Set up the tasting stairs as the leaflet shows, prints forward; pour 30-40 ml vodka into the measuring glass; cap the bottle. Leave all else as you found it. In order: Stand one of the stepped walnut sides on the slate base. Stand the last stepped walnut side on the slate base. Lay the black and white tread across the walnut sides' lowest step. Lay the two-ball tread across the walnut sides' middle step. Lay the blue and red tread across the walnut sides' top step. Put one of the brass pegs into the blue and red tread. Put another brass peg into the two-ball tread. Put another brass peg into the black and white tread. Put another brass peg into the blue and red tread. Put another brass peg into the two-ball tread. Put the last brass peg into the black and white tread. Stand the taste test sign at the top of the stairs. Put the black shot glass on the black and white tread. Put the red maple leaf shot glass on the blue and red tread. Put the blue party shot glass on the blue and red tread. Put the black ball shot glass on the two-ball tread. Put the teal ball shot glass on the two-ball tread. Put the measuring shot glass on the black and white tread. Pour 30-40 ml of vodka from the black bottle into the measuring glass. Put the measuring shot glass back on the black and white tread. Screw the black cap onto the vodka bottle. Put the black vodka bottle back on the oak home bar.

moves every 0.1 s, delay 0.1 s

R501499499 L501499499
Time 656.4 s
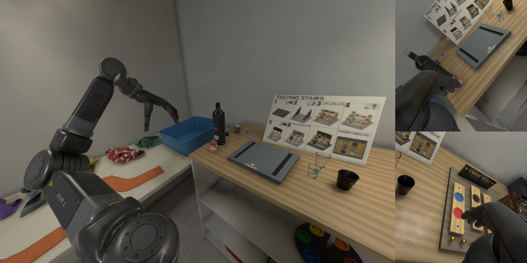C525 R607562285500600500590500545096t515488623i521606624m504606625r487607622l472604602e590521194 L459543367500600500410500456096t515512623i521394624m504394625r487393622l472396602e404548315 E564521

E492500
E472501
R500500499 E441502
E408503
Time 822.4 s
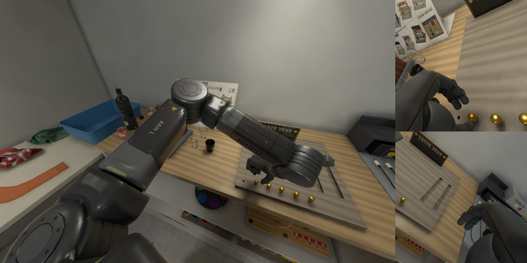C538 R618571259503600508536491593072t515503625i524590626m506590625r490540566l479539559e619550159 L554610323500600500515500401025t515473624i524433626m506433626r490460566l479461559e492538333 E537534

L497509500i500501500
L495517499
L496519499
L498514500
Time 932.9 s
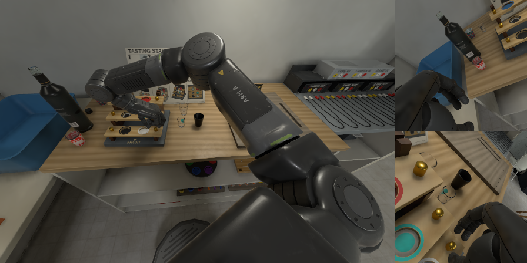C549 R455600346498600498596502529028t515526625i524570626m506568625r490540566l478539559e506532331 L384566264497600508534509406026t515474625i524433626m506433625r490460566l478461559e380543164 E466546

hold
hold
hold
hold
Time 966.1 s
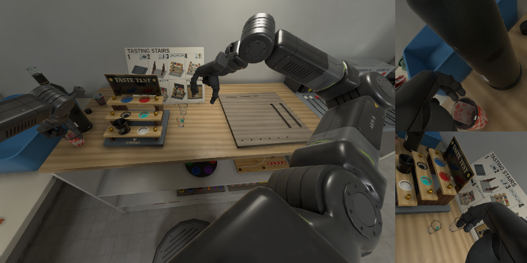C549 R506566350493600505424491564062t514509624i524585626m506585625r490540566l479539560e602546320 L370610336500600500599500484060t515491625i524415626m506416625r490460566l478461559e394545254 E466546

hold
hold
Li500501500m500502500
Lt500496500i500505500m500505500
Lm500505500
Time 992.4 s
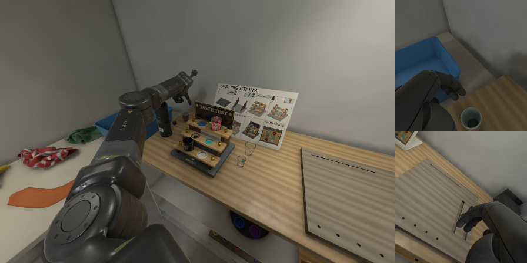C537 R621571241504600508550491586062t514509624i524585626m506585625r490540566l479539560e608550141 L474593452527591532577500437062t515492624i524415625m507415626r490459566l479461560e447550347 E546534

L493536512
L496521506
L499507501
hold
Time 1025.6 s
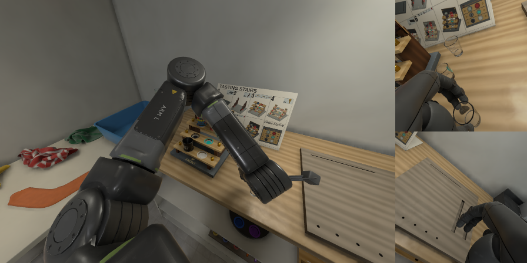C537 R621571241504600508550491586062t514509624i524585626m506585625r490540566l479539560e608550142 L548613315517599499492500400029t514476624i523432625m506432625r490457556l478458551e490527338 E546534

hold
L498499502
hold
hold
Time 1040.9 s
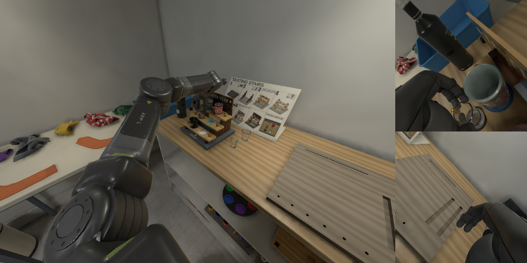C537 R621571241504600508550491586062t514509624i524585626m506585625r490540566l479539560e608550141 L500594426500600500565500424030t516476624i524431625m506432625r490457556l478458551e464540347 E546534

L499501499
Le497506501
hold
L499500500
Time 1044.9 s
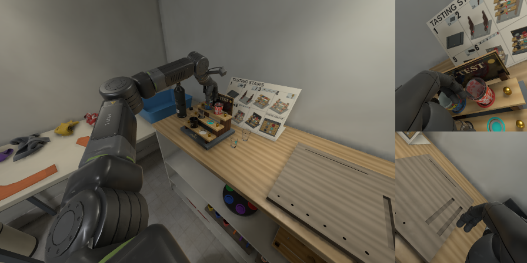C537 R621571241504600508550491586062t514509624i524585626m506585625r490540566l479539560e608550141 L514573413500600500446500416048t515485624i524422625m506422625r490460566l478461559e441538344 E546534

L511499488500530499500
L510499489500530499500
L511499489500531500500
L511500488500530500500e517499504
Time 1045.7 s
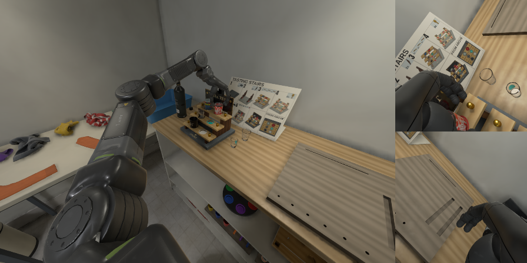C537 R621570241504600508550491586062t514509624i524585626m506585625r490540566l479539560e608550141 L524573404500600500401500488048t515485624i524422625m506422625r490460566l478461559e451541347 E546534

L513504486500530500500
L516511483500530500500
L519519480500529501500
L521532478501521501500
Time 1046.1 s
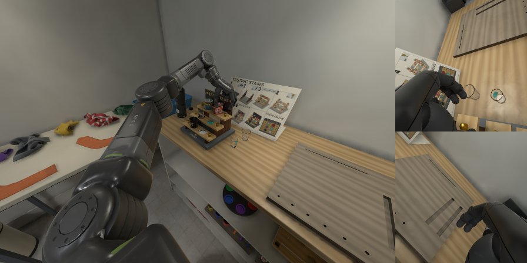C537 R621570241504600508550491586062t514509624i524585626m506585625r490540566l479539560e608550141 L529575399501600500405501531048t515485624i524422625m506422625r490460566l478461559e465543348 E546534

L522541478501512500500e501517503
L520546479500505500500e493518502
L519546479e494518502
L515544483
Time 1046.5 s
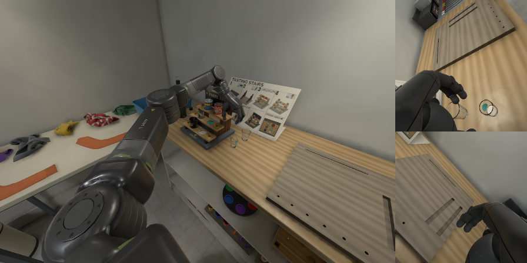C537 R621571241504600508550491586062t514509624i524585626m506585625r490540566l479539560e608550141 L539591390500600500414499551048t515485624i524422625m506422625r490460566l478461559e469550349 E546534

L510537489
L504522494
L501507498
hold
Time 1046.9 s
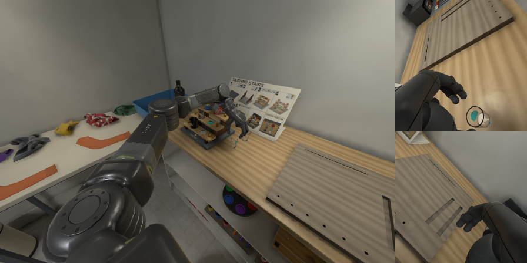C537 R621571241504600508550491586062t514509624i524585626m506585625r490540566l479539560e608550141 L544607385499600500414499551048t515485624i524422625m506422625r490460566l478461559e468557349 E546534

hold
L499498499
hold
L499503500
L500513499
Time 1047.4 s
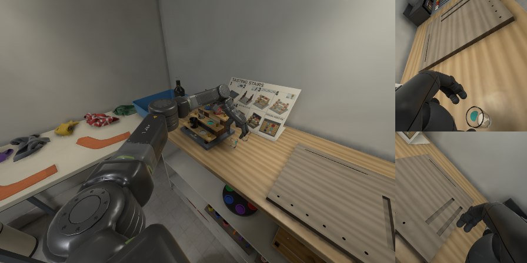C537 R622571241504600508550491586062t514509624i524585626m506585625r490540566l479539560e608550141 L544607385500600500414500550048t515485624i524422625m506422625r490460566l478461559e468557349 E546534

L500518499
L500516499
L499512500
L499511499
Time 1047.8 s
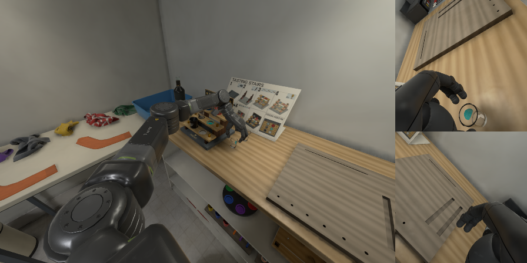C537 R622571241504600508550491586062t514509624i524585626m506585625r490540566l479539560e608550141 L544614385500600500414500550048t515485624i524422625m506422625r490460566l478461559e468560349 E546534

L499508499
hold
hold
hold
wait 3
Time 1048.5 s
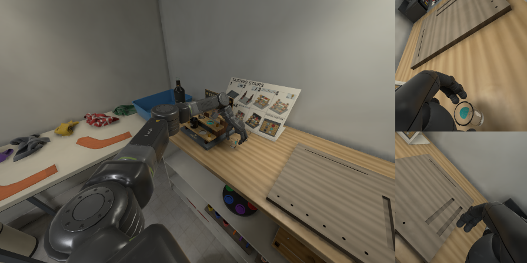C537 R622571241504600508550491586062t514509624i524585626m506585625r490540566l479539560e608550141 L544617385500600500414500550048t515485624i524422625m506422625r490460566l478461559e469562349 E546534

hold
Lt500495500i500505500m500505500
hold
Lt500495500i500505500
Lt500495500i500505500m501504500
Lt500496500i500505500m501504500
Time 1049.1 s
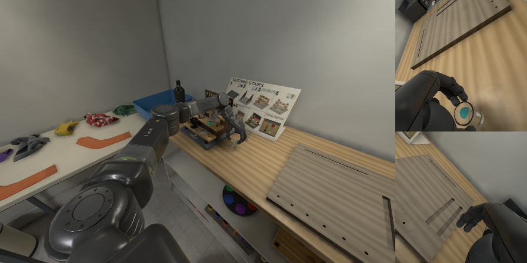C537 R622571241504600508550491586062t514509624i524585626m506585625r490540566l479539560e608550141 L544617385500600500414500550038t515480625i524427625m506426625r490460566l478461559e468562349 E546534

Lt500496500i500505500m500504500
L499499499t499500500i499500500m500505500
Lm500505500
Lt500497499i499502500m500501500
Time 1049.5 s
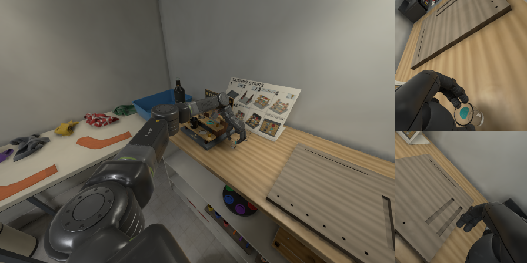C537 R622571241504600508550491586062t514509624i524585626m506585625r490540566l479539560e608550141 L544617385500600500414500550034t515479625i524430626m506431625r490460566l478461559e468562349 E546534

Lt501490498i500505499m500501499r500500499l501500499
Lt501489498m500501499r500500497l501500497
Lt501491499
L499493500t501491499i499505499m500504499r500500497
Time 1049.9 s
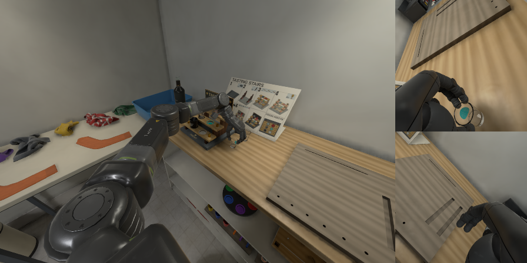C537 R622571241504600508550491586062t514509624i524585626m506585625r490540566l479539560e608550141 L544617385500600500414500550032t515477624i524431625m507430625r490460565l479461558e468562349 E546534

L499484499t501490498i499506499r500500497l501500498
L499472499l501499498e498485501
L499462499t501489498r500500497l500499498e497481499
L499453499i499507499m499505499r500499497l500500498e501478500
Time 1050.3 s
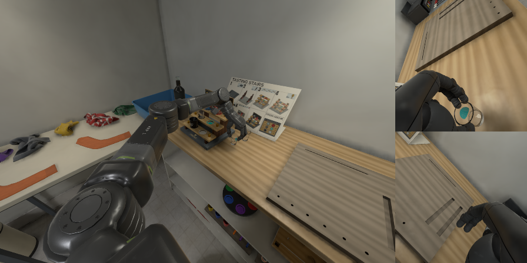C537 R621571241504600508550491586062t514509624i524585626m506585625r490540566l479539560e608550141 L544609385500600500414500550031t515477624i524430626m507431625r490460561l479460555e468559349 E546534

L500446499m499505498l500500498e503478498
L499443500500497500500i499507498r500499498l500499498e502476498
L497442502500492500500t501488497m500505498r500499498l500499498e497473497
L493451504500484500500
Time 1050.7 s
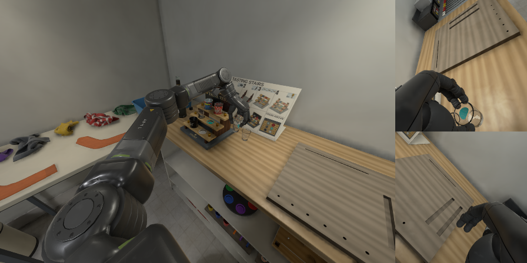C537 R621570241504600508550491586062t514509624i524585626m506585625r490540566l479539560e608550141 L544587385500600500412500548031t515477625i523431625m506431625r490459558l478459552e468549349 E546534

L491466506500476500500r500499499l500499499
L489480507500472500500i499507499r499499499
L489488508500470499500t501487497
L490495508500470499500t501486497i499508498m500506498r499498499
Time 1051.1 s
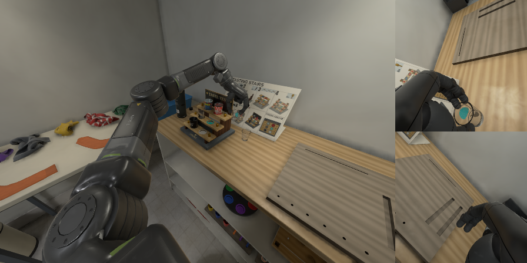C537 R621571241504600508550491586062t514509624i524585626m506585625r490540566l479539560e608550141 L541575387499600500402499520031t515477624i524431625m506431625r490458556l478458551e460542348 E546534

L490498507500471500500
L490498507500470500500e479492496
L490498507500470500500e481492495
L491498507500470499500e486492496
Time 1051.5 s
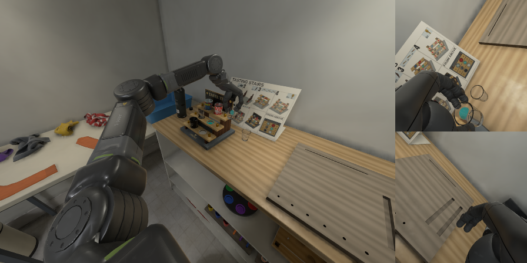C537 R622571241504600508550491586062t514509624i524585626m506585625r490540566l479539560e608550141 L536574391500600500404500472030t515477624i523431625m506431625r489457556l478458551e449541346 E546534

L490500508500470500500
L490499508500470500500
L490499508499470500500
L491498508500470500500
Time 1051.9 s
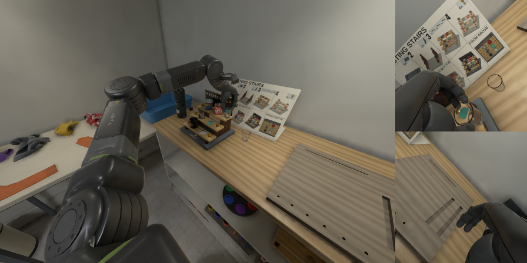C537 R622571241504600508550491586062t514509624i524585626m506585625r490540566l479539560e608550141 L532575395500600500425500434030t515477624i523431625m506431625r489457556l478458551e444538345 E546534

L491499507500470500500e504490498
L491499507500470500500
L490499508500470500500
L491499507500470500500
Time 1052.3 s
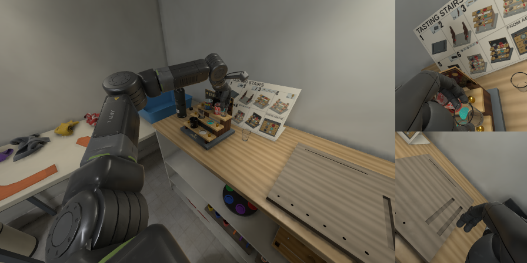C537 R621571241504600508550491586062t514509624i524585626m506585625r490540566l479539560e608550141 L528574398500600500459500409030t515477624i523431625m506431625r489457556l478458551e445534344 E546534

L490499508500470500500
L491499508500470500500e517490499
L490499508500470501500
L491498507500470501500
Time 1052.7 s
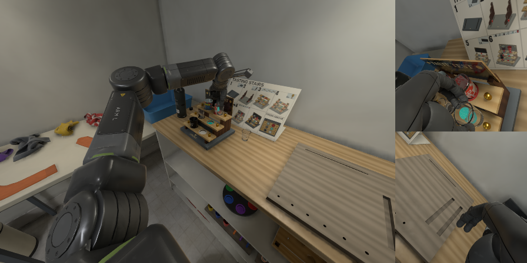C537 R621571241504600508550491586062t514509624i524585626m506585625r490540566l479539560e608550141 L524574401500600500502500400030t515477624i523431625m506431625r489457556l478458551e451531344 E546534

L491499507500470500500
L490499508500470500500
L490499508500471500500
L490499508500470500500e526497498
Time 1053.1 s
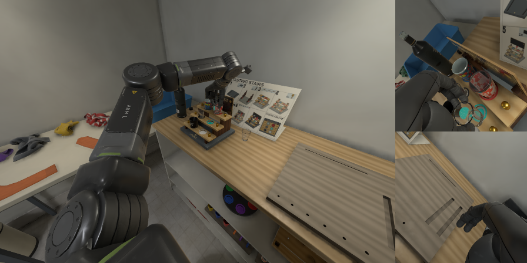C537 R621571241504600508550491586062t514509624i524585626m506585625r490540566l479539560e608550141 L521574404500600500539500408030t515477624i523431625m506431625r489457556l478458551e460529344 E546534

L490500507500471500500
L490500507500471501500
L490502508500470501500
L491508508500471500500
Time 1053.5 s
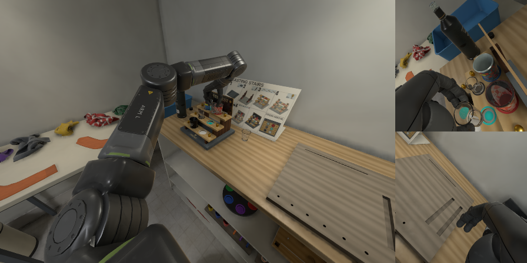C537 R621571241504600508550491586062t514509624i524585626m506585625r490540566l479539560e608550141 L517574408500600500574500433030t515477624i523431625m506431625r489457556l478458551e471530344 E546534

L491517507500473500500
L492527505500480500500
L496535502500490500500
L498529500
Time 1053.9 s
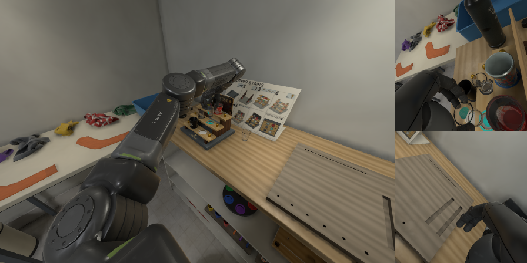C537 R621571241504600508550491586062t514509624i524585626m506585625r490540566l479539560e608550141 L513583411500600500594500466030t515477624i523431625m506431625r489457556l478458551e483537344 E546534

L498514499e499503502
hold
hold
hold
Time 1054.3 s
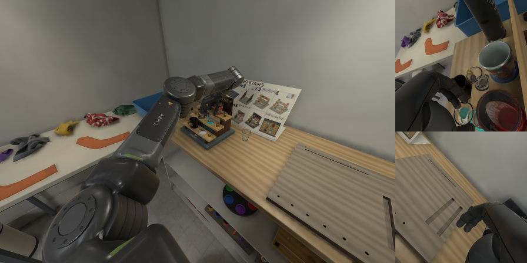C537 R621571241504600508550491586062t514509624i524585626m506585625r490540566l479539560e608550141 L513590411500600500594500467030t515477624i523431625m506431625r489457556l478458551e483540345 E546534

L500503500
L500507501501500501500
L500507501
L500505500
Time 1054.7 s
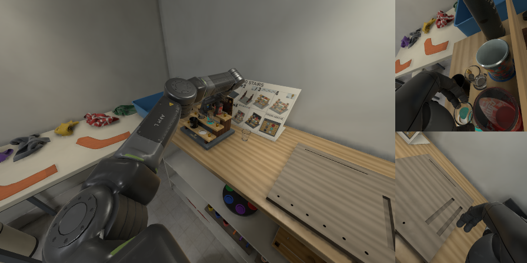C537 R621571241504600508550491586062t514509624i524585626m506585625r490540566l479539560e608550141 L513592411499600500594501467030t515477624i523431625m506431625r489457556l478458551e483541345 E546534

L499504499
L499504499
L499503499
L499502499
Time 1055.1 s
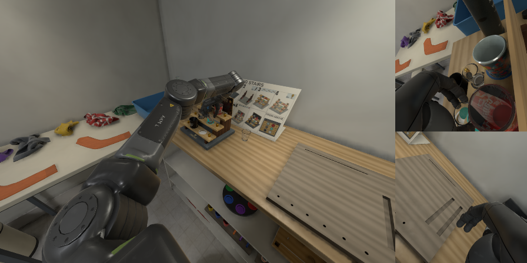C537 R621571241504600508550491586062t514509624i524585626m506585625r490540566l479539560e608550141 L513594411499600501594501467030t515477624i523431625m506431625r489457556l478458551e483542345 E546534

L499501499
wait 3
Lt500493499i499504499m500503499
Lt500499500i500501500m500501500
Lt500501500i500499500m500499500
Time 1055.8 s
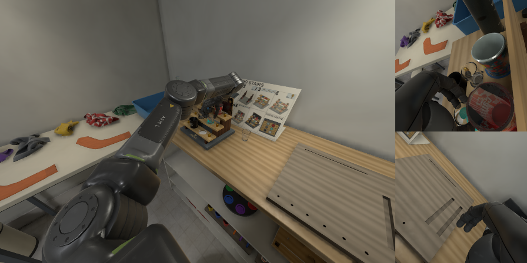C537 R621571241504600508550491586062t514509624i524585626m506585625r490540566l479539560e608550141 L513595411499600501594501467031t515477624i523431625m506431625r489457556l478458551e483542345 E546534

Lt500501500i500498500m500498500
Lt500502500i500497500m500497500
Lt500502500i500497500m500497500
Lt500507500i500493500m500493500r500502504l501502502
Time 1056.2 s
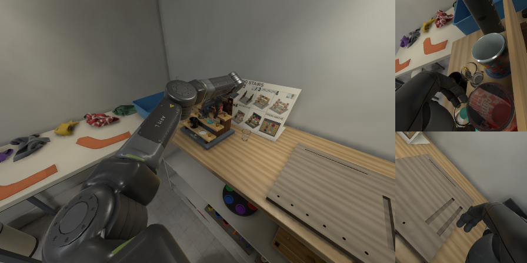C537 R621571241504600508550491586062t514509624i524585626m506585625r490540566l479539560e608550141 L513594411499600501594501467035t515479624i523428625m506429625r489457556l478458551e483542345 E546534

Lt500506500r500501503l500501503
Lt500504500m500495500r500502507l501502505
Lr500500504l500501503
Lr500500504
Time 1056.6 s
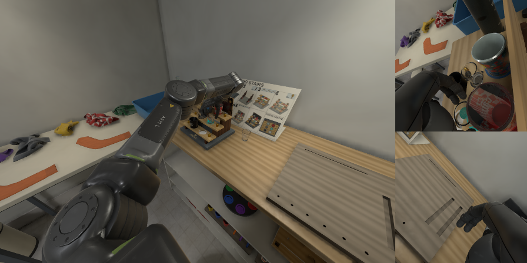C537 R621571241504600508550491586062t514509624i524585626m506585625r490540566l479539560e608550141 L513594411499600501594501467048t515485625i523422625m506422625r490458559l478459554e483542345 E546534

Lr500500502l500500502
Lr500500502
Lr500500502
L499497500l501500502
L499494500r500501501
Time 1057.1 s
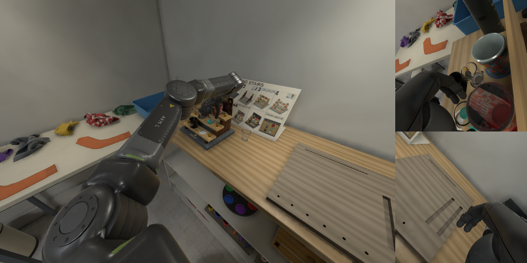C537 R621571241504600508550491586062t514509624i524585626m506585625r490540566l479539560e608550141 L513594411499600501594501467048t515485624i523422625m506422625r490459564l478460558e483542345 E546534

L499485499
L499475499r500501501l500501501
L505465497501502499500
L516458494502505498500
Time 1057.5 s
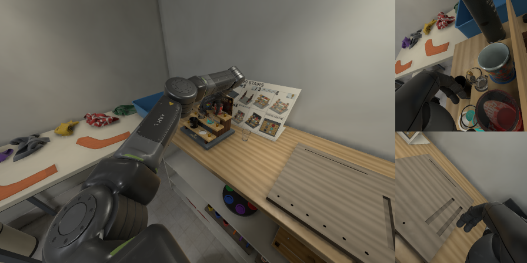C537 R621571241504600508550491586062t514509624i524585626m506585625r490540566l479539560e608550141 L513589411499600501594501467048t515485624i523422625m506422625r490460565l479461559e483540344 E546534

L525454492503508497500
L530454491504510497500
L534461490505512496500e512478487
L540468488507514495500
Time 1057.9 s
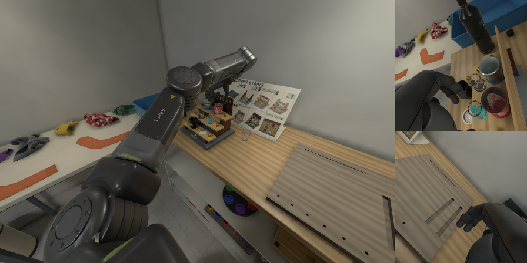C537 R621571241504600508550491586062t514509624i524585626m506585625r490540566l479539560e608550141 L523571409503600504590499457048t515485624i523422625m506422625r490460566l478461560e488532341 E546534

L545478486508517494500
L548488486508519493500
L549497486509520492500
L548506486509520492500
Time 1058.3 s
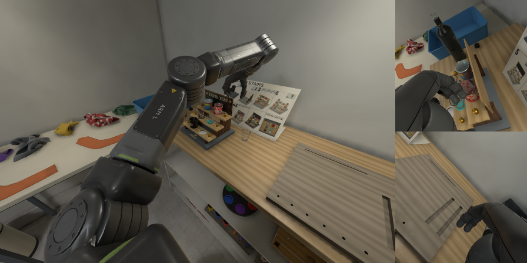C537 R621571241504600508550491586062t514509624i524585626m506585625r490540566l479539560e608550142 L545561404515598514575498434048t515485624i523422625m506422625r490460566l478461560e491526337 E546534

L541518488508518493500
L531534492506514494500e498511507
L519546496503509496500e498514507
L508553498501504498500
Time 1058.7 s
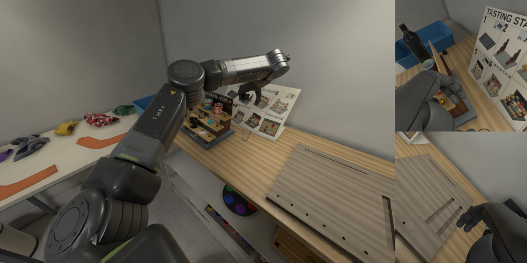C537 R621571241504600508550491586062t514509624i524585626m506585625r490540566l479539560e608550142 L562571399527594519558500418048t515485624i523422625m506422625r490460566l478461560e490528339 E546534

L501553499
L498554500
L497550500
L498544500e503519504
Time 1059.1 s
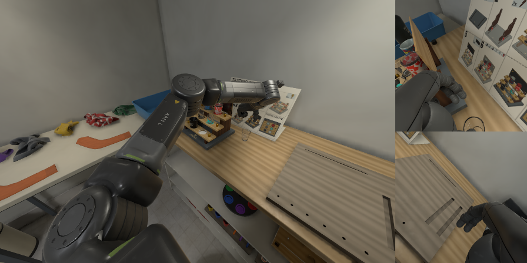C537 R621571241504600508550491586062t514509624i524585626m506585625r490540566l479539560e608550141 L563594399528594519556500417048t515485624i523422625m506422625r490460566l478461560e490537342 E546534

L498531500e503513502
L499514499e501505500
L499503499
hold
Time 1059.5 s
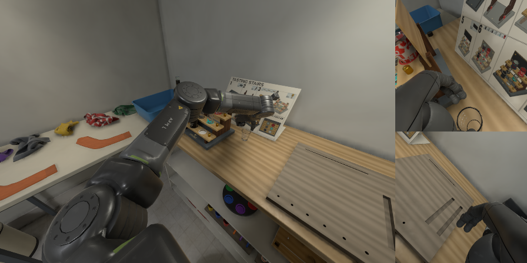C537 R621571241504600508550491586062t514509624i524585626m506585625r490540566l479539560e608550141 L563605399528594519556500417048t515485624i523422625m506422625r490460566l478461560e490543343 E546534

hold
hold
Lt500503500i500497500m500497500
Lt500506500i500494500m500494500
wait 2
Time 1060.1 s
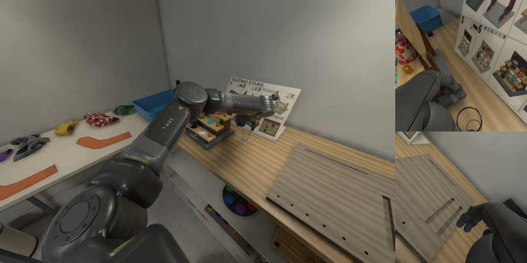C537 R621571241504600508550491586062t514509624i524585626m506585625r490540566l479539560e608550141 L563605399528594519556500417053t515487625i523419625m506419625r490460566l478461560e491543343 E546534

hold
hold
L498500500
L499508499
L499517499
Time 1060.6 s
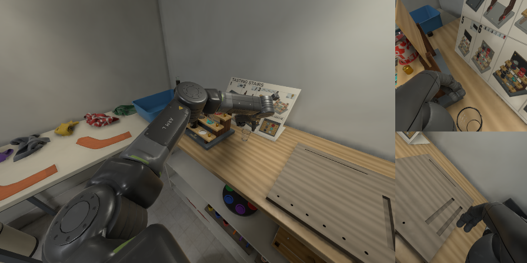C537 R621571241504600508550491586062t514509624i524585626m506585625r490540566l479539560e608550141 L563605399528594519556500417060t515491624i524416625m506416625r490460566l478461560e491543343 E546534

L499519499
L499515500
L499511500
L499509499
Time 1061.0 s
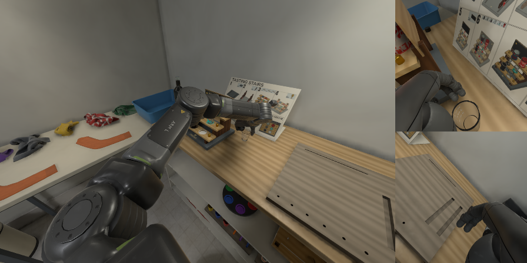C537 R621571241504600508550491586062t514509624i524585626m506585625r490540566l479539560e608550141 L563613399528594519556500417060t515491624i523416625m506416625r490460566l478461560e491547343 E546534

L499505499
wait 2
L498499500
Lt500496500i500503500m500503500
Lt500494500i500505500m500505500
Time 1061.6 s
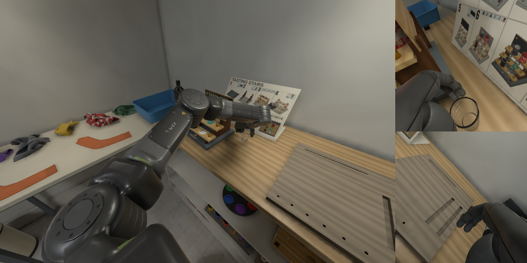C537 R621571241504600508550491586062t514509624i524585626m506585625r490540566l479539560e608550141 L563615399528594519556500417060t515491624i523416625m506416625r490460566l478461560e492548343 E546534

Li500505500
Lt500495500i500505500m500505500
L499499500t500496500i500505500m500505500
Lt500496500i500505500
